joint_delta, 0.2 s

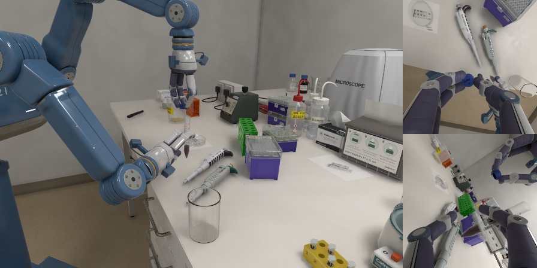R joints 110 -16 73 109 -83 -118, 621 128 1031, 9 100 0, 47 -4 88, 48, tips 0 -32 146, 12 24 146, -12 42 147. L joints 148 -4 78 3 -69 147, 599 196 1134, -1 1 -100, 83 -56 -1, 12, tips 0 14 145, 12 -15 146, -12 -15 146. Torso joints 740. Camera 919 -488 1311, -34 88 -34, 93 36 1

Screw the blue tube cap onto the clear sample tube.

R499500498499500501499t500500500i500542497m500455486 L438446363546424582488t500486494i500510497m500511496
